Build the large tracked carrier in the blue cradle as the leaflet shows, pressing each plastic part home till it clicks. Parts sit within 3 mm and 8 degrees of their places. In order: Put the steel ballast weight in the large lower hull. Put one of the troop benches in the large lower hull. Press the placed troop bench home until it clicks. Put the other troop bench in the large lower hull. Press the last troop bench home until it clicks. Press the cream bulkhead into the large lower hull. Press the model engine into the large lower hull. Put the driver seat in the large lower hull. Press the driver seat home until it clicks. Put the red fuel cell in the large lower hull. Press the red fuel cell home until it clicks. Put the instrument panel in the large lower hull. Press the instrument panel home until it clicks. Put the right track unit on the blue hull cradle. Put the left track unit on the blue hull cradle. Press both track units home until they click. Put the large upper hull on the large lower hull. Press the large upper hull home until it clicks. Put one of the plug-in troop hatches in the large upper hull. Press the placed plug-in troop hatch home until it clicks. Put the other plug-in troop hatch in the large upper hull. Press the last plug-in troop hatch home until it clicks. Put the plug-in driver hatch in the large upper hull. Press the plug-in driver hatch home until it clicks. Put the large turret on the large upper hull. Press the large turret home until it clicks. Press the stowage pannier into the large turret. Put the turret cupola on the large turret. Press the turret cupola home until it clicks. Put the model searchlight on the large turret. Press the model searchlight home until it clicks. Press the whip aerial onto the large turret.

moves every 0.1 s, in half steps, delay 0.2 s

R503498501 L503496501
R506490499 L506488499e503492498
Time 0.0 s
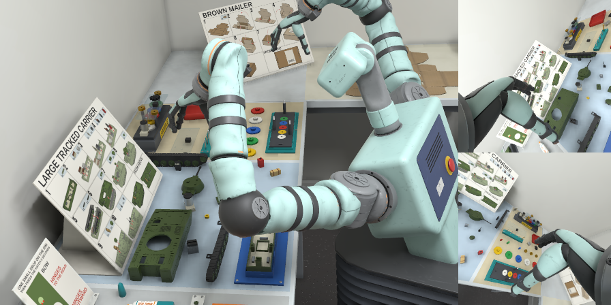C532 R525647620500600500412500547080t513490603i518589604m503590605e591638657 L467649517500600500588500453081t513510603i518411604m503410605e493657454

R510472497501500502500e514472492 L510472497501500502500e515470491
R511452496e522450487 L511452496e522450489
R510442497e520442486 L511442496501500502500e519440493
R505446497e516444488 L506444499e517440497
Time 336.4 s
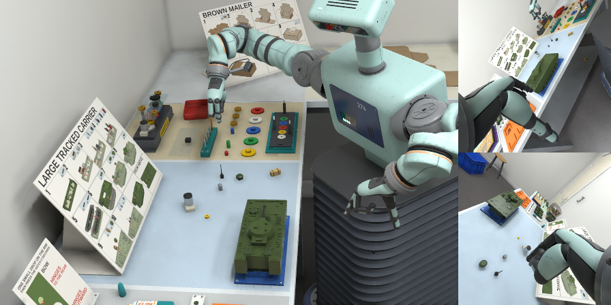C532 R473685597497600492471492405000t518537568i515540604m505536562e491663693 L553681474500600500589500454061t513511603i513411604m505463562e642636480

R479484578509478499500
R485486565507484500500
R491488547506488499500
R492492533503492498500
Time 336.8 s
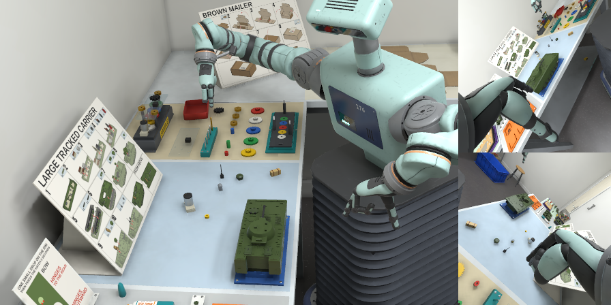C532 R467683617499600497489497401000t518537568i515540604m505536562e497674698 L552681474500600500589500454061t513511603i513411604m505463562e642637480

R493494520502494499500
R498496513503496501500
R500496507
hold
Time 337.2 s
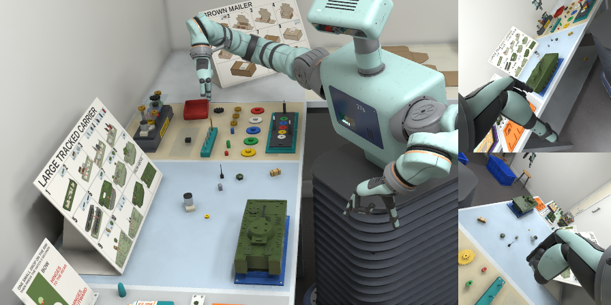C532 R465681624500600499497499400000t518537568i515540604m505536562e499674699 L553681474500600500589500454061t513511603i513411604m505463562e642637480

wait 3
R503498501
R504498500
hold
hold
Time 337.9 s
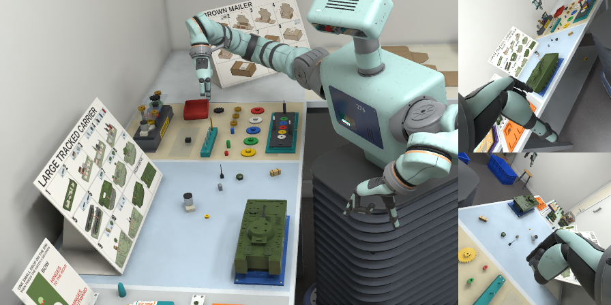C532 R465681625500600500497500400000t518537568i515540604m505536562e499674699 L553681474500600500589500454061t513511603i513411604m505463562e642636480

hold
B497500495
B491500484
R504496502 B484499472
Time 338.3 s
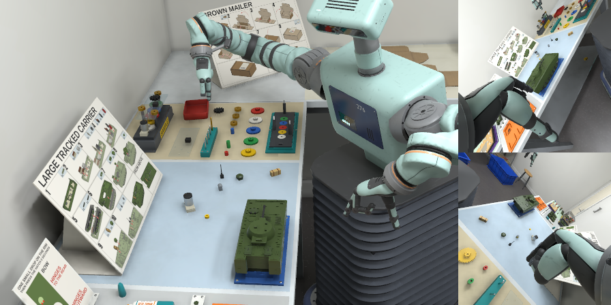C532 R465681625500600500497500400000t518537568i515540604m505536562e499674699 L552681474500600500589500454061t513511603i513411604m505463562e642636480

B477499460
B470499450
B465500440
B461500433
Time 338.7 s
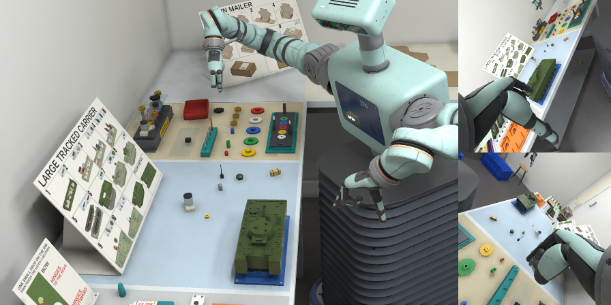C532 R475681641500600500487500401000t518537568i515540604m505536562e513674710 L547681482500600500584500445061t513511603i513411604m505463562e639636480

B458500428
B457500426
B457501425
B457501427
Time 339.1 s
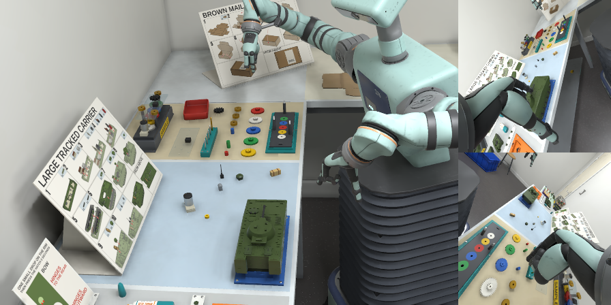C532 R502681673500600500466500406000t518537568i515540604m505536562e552674732 L540681503500600500570500429061t513511603i513411604m505463562e629636481

B459500431
B464500437
B469500445
B474500455
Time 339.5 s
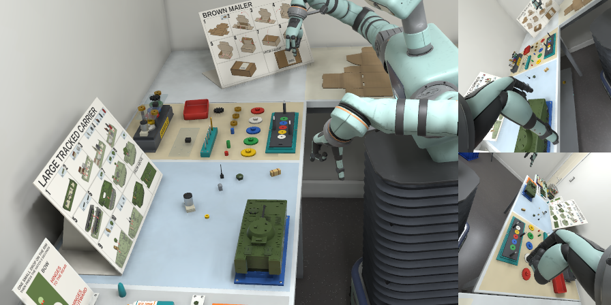C532 R538681700500600500447500415000t518537568i515540604m505536562e599674746 L537681525500600500553500415061t513511603i513411604m505463562e618637484

B481499467
B488499480
B495500492
hold
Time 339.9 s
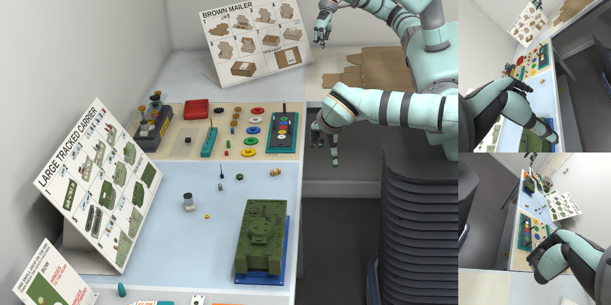C532 R558681710500600500437500422000t518537568i515540604m505536562e630674749 L537681537500600500543500410061t513511603i513411604m505463562e612637487

hold
hold
hold
hold
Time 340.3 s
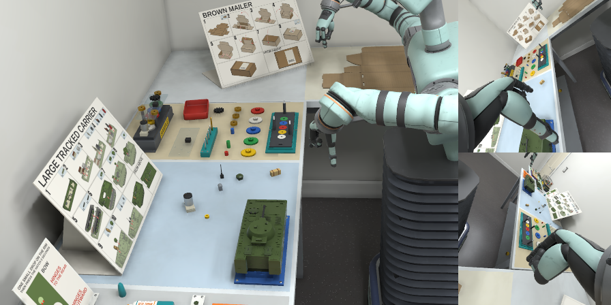C532 R560681711500600500436500423000t518537568i515540604m505536562e633674749 L536681538500600500541500409061t513511603i513411604m505463562e611637488

hold
hold
hold
hold
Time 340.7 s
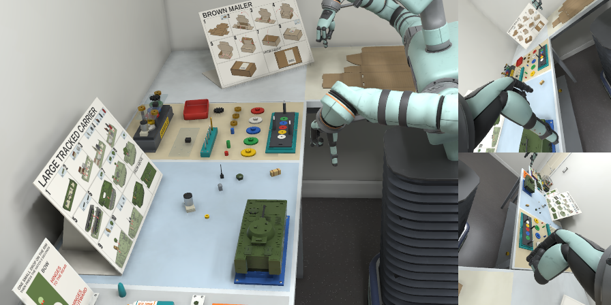C532 R561681711500600500436500423000t518537568i515540604m505536562e633674749 L537681538500600500542500409061t513511603i513411604m505463562e612636488

hold
hold
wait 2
L497502511500490500500
L489506525500480500500t500497501i500508502
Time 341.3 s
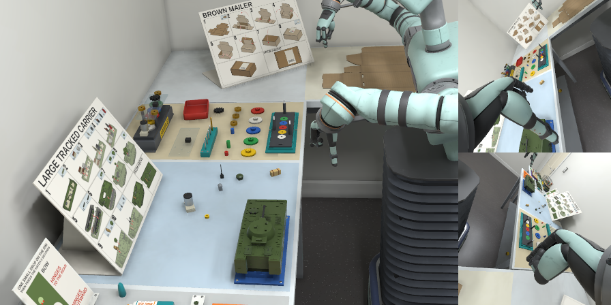C532 R560681711500600500436500423000t518537568i515540604m505536562e633674749 L537681538500600500542500409061t513511603i513411604m505463562e612636488

L482512541500468500500t500492501i500513501
L476516554500456500500t500488501i500516501
L470520567500448500500t500488500i500512500
L468524575500442500500t500489500i500505500
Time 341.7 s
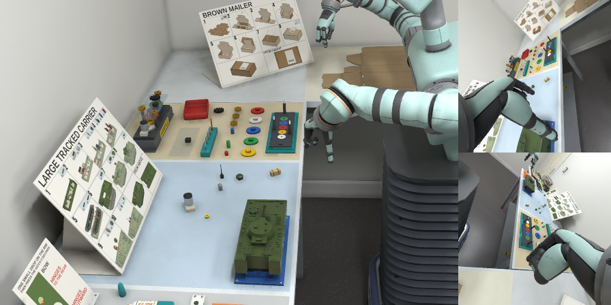C532 R560681711500600500436500423000t518537568i515540604m505536562e633674749 L534684545501600499558499419051t513505604i513421605m505463562e609636488

L465526579501438502500t500489500i500505500
L463524578500436504500t500493500i500508500
L460524577500434504500t501478497i502525496m500500498
L461522579502434503500t500498500i500501500m500501500e351560567
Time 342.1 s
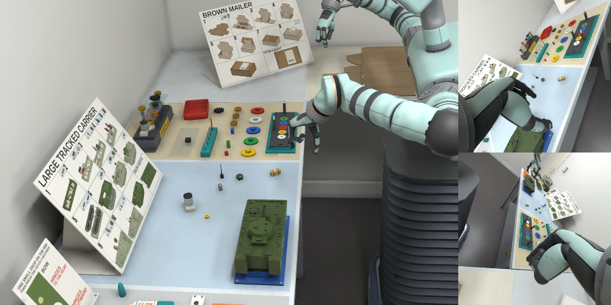C532 R560681711500600500436500423000t518537568i515540604m505536562e633674749 L526690561502600499587498451032t513492605i513430605m505463562e591643488

L462522581501436502500m500500501
L465524581499438503500
L465532581498438504500
L465542574497440502500
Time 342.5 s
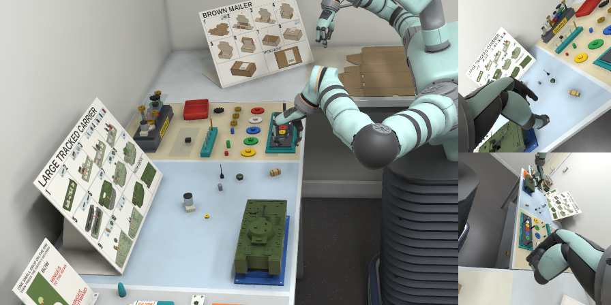C532 R560681711500600501436500423000t518537568i515540604m505536562e633674749 L517696578502600501600498498024t513486604i513436605m505463562e560656501

L473558556499454503500
L484572535499470503500
L495570515499484503500
L501558502
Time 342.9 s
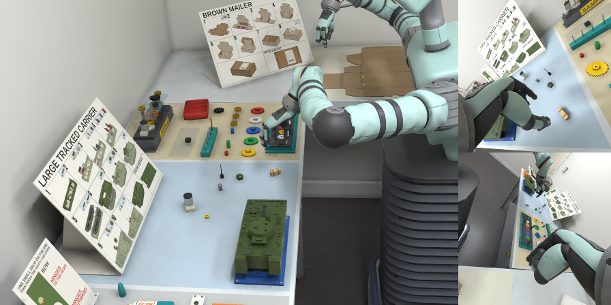C532 R560681712500600500436500423000t518537568i515540604m505536562e633674749 L511705592501600500594499533027t513488605i513433605m505463563e542657525

L502542496
L502528496
L502516499
L502508499
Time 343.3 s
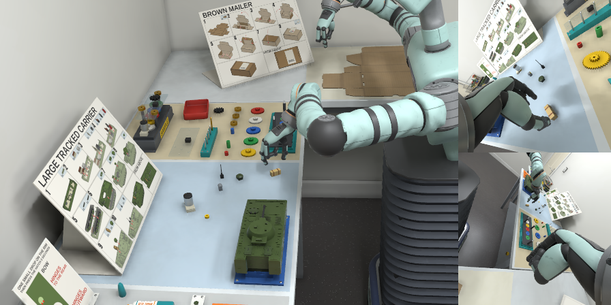C532 R560681711500600500436500423000t518537568i515540604m505536562e633674749 L510719594500600500592500540027t513488605i513433605m505463563e539664529

hold
hold
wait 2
L502498499
hold
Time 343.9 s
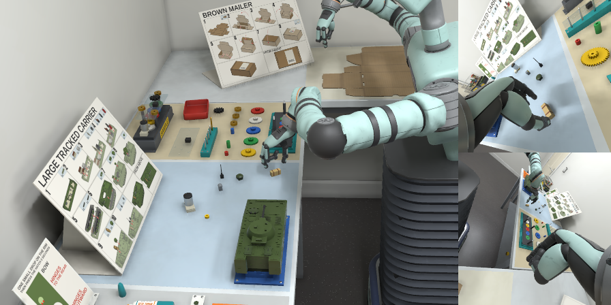C532 R560681711500600500436500423000t518537568i515540604m505536562e633674749 L510721594500600500592500540027t513488605i513433605m505463563e539666530

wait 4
L501496497
hold
hold
L502510496
L501522495
L501522497
L502518499e501524502
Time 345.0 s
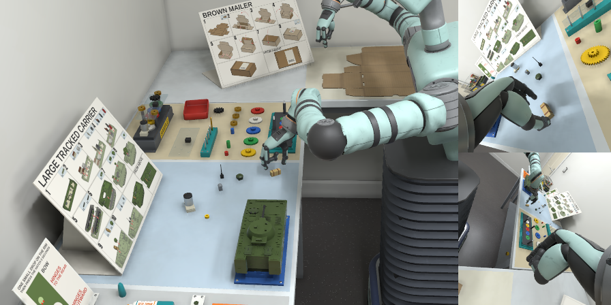C532 R560681711500600500436500423000t518537568i515540604m505536562e633674749 L510723594500600500592501540027t513488605i513433605m505463563e539667529

L503514498
L503508498502500499500
hold
L501498497
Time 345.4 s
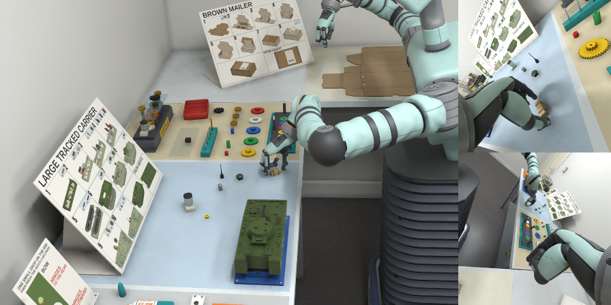C532 R560681711500600500436500423000t518537568i515540604m505536562e633674749 L510727594500600500592500540027t513488605i513433605m505463563e540671529

Lt500496500i500503500
Lt500494500i500505500
hold
Lt500495500i500505500
Lt500496500i500505500
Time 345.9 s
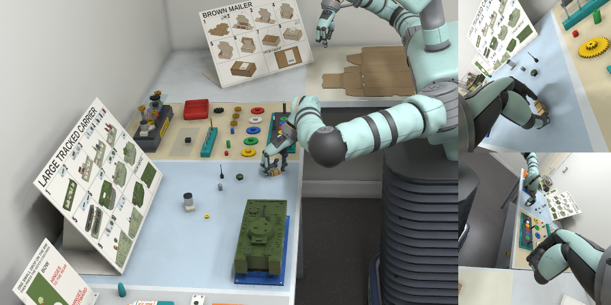C532 R560681711500600500436500423000t518537568i515540604m505536562e633674749 L510728593500600500592500540022t513484605i513436605m505463563e540672529

Lt500496500i500505500
Lt500496500i500505500
Lt500498499i500503499
Lt500494498i500506498m500500498
Lt501492498i501508498m500500497
hold
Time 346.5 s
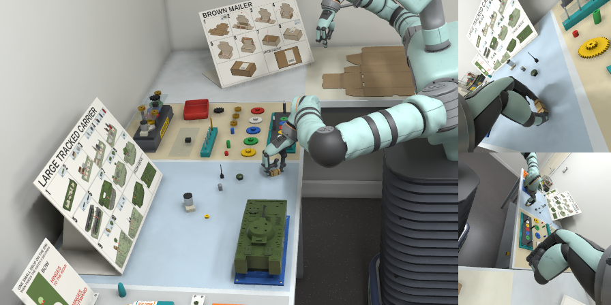C532 R560681711500600500436500423000t518537568i515540604m505536562e633674749 L510728593500600500592500540016t513481605i513441605m505463562e540672529

Lm500500497
hold
Lm500500497
hold
L502494499
L502482499m500500498
